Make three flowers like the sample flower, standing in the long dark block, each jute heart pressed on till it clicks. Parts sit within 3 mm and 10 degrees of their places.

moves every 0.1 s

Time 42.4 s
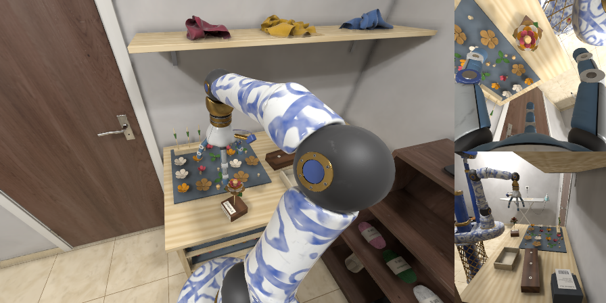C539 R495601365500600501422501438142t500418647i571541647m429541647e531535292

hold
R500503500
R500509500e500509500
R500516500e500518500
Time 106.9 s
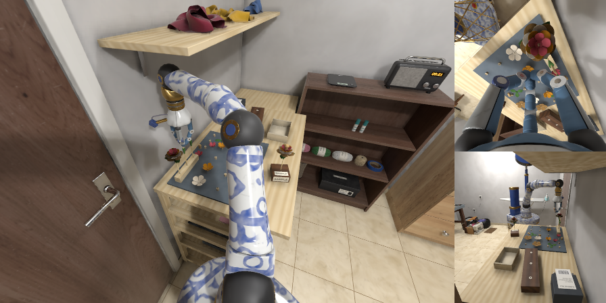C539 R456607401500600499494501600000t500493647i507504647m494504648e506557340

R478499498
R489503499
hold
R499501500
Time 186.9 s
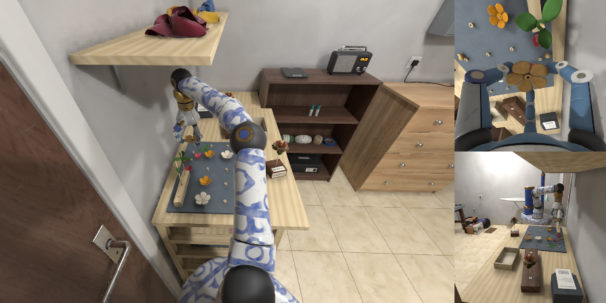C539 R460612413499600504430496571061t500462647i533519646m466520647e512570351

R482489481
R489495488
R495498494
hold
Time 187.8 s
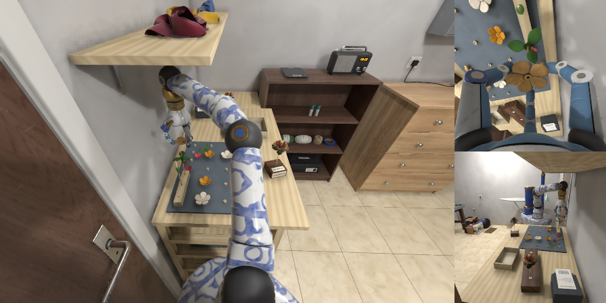C539 R454609407498600502432497574061t500462647i533519646m466520647e510568350

R496502484507498500500
R496502481508498500500
R496503483507498500500
R496504488504499500500
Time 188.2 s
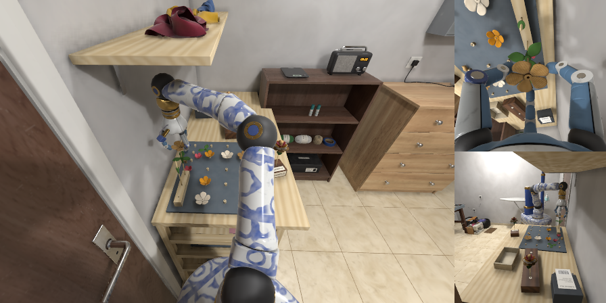C539 R452611400499599514430490571061t500462647i533519646m466520647e517562345

R498504492
R499505497
R500505499
R500506499500499500500
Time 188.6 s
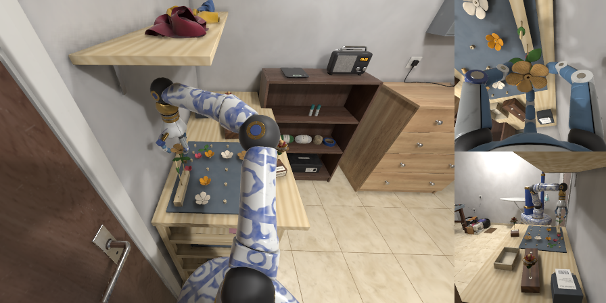C539 R452613398499599514430489571061t500462647i533519646m466520647e518561344

R500506499
R500504500
R500504500
R500506499
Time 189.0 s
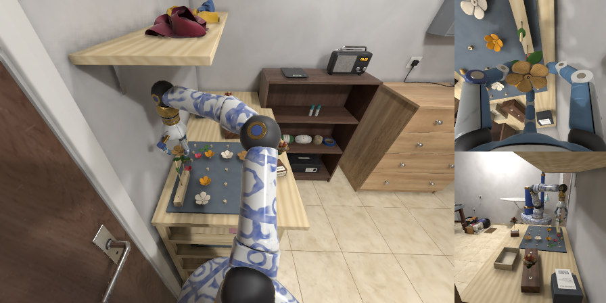C539 R452615398499599514430489570061t500462647i533519646m466520647e519561344

R500508499
R500509499
R499510499
hold
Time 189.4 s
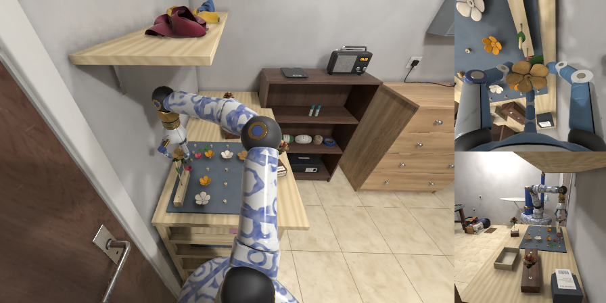C539 R451619398499599514430489570061t500462647i533519646m466520647e520562345

R500502500
hold
hold
R500499501m501499500
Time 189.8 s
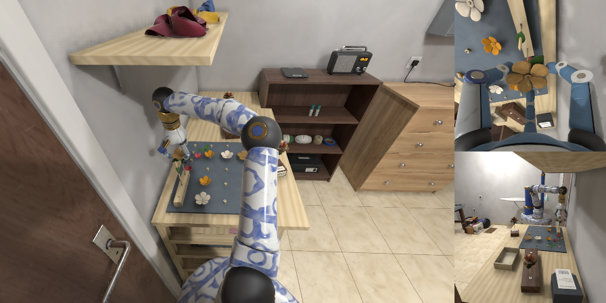C539 R451620398499599514430489570061t500462647i533519646m466520647e520562345

R500498501t500501500
R500497500t500499500m499500500
R500496500t500498500i501501500m499501500
R500494500t500497500i502501500m498501500
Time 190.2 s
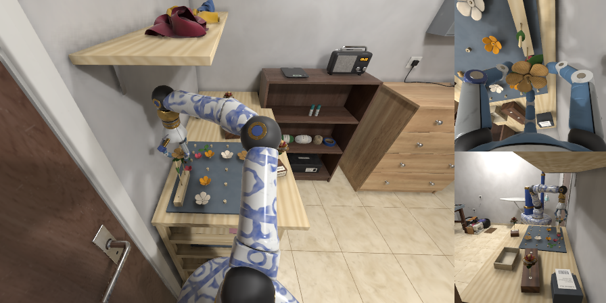C539 R451618398499599514430489570063t500460647i533519646m465521647e519562345

R501490500t500497500i503502500m497501500
R504484502t500495500i505502500m496502500
R509481507t500497500i504502500m497501500
R522486517499500500500
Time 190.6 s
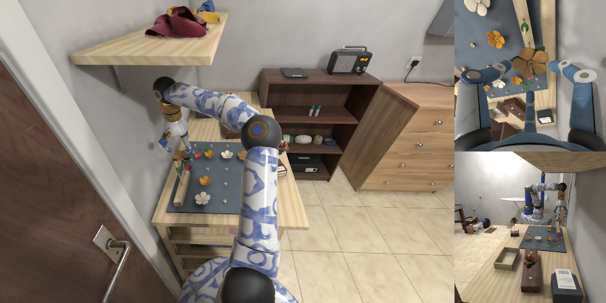C539 R454612400499599514430489570072t500456647i537521646m462522647e519561344

R535496527497500499500
R542508531496500499500
R541517530497500499500
R540522529497500499500
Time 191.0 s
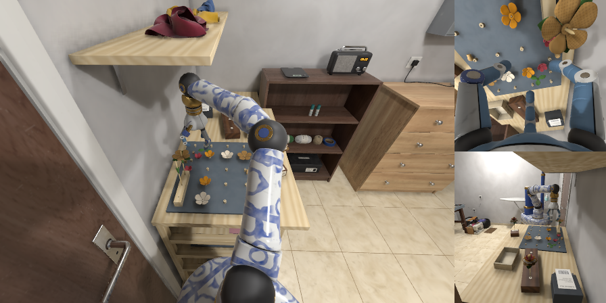C539 R472616413500600509430494571072t500456647i538522646m462522647e524566347

R539524529497500499500
R538527529497500498500m500500499
R537528527497499498500
R535530526498499499500
